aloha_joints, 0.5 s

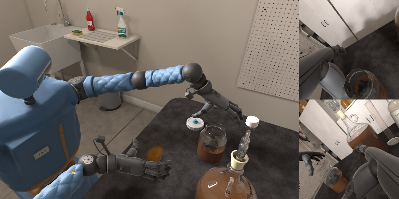R joints 103 22 -88 107 9 -45 163, 649 118 157, 21 96 -17, 98 -21 0, 96, tips 17 -37 106, 32 130 106, 6 131 107, -20 131 104. L joints 117 30 -65 50 56 -83 28, 803 342 198, 4 1 -100, -97 -24 -4, 96, tips 17 36 107, 32 -130 107, 6 -131 107, -20 -129 105. Torso joints 133. Camera 901 -296 722, -44 69 -57, 85 52 -2
[2.048, 0.520, -1.132, 0.869, 0.981, -1.454, 0.497, 1.00, 0.017, 0.036, 0.107, 0.032, -0.130, 0.107, 0.006, -0.131, 0.107, -0.020, -0.129, 0.105, 1.797, 0.381, -1.532, 1.860, 0.151, -0.786, 2.853, 1.00, 0.017, -0.037, 0.106, 0.032, 0.130, 0.106, 0.006, 0.131, 0.107, -0.020, 0.131, 0.104, 0.133]

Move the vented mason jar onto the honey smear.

[2.002, 0.513, -1.128, 0.860, 0.981, -1.441, 0.501, 1.00, 0.017, 0.022, 0.117, 0.030, -0.112, 0.120, 0.006, -0.115, 0.120, -0.019, -0.114, 0.117, 1.797, 0.381, -1.532, 1.860, 0.151, -0.786, 2.853, 1.00, 0.017, -0.037, 0.106, 0.032, 0.130, 0.107, 0.006, 0.131, 0.107, -0.021, 0.131, 0.104, 0.133]
